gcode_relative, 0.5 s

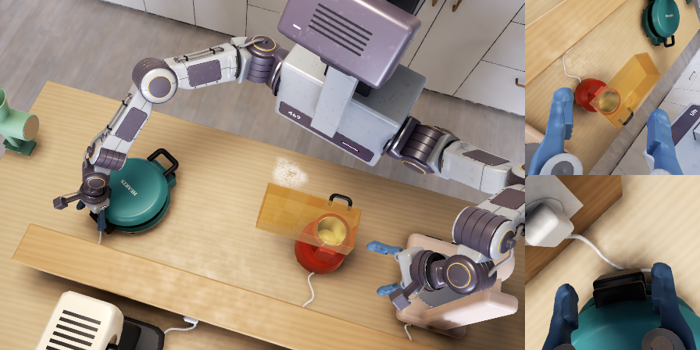R 536 -424 121, 40 -6 -92, -18 -98 -1, 72. L 366 245 471, 11 -58 -81, -61 -68 40, 72. Base. Camera 677 115 1322, -38 -17 -91, -53 85 6

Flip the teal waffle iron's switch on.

T1 G91 G1 X-2.2 Y-0.3 Z-0.5 A0.0 B1.1 C-0.7 S71.7
